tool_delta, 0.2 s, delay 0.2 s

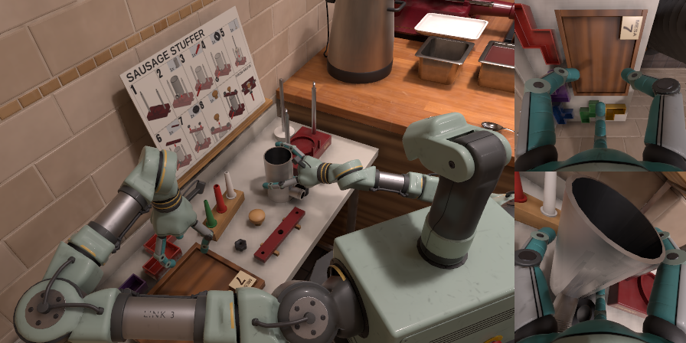R -11 836 907, -80 31 51, 54 0 84, 137, tips 0 -77 147, 66 39 147, -66 38 147. L -232 710 537, 0 100 0, 100 0 -9, 69, tips 0 43 146, 37 -21 146, -37 -21 146. Base. Camera 921, -7 68 73, 100 10 0

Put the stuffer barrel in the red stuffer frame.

R500499501500500500475t500513500i490494500m510494500 L500500500500500500501t500500500i501499500m499499500 B500500500
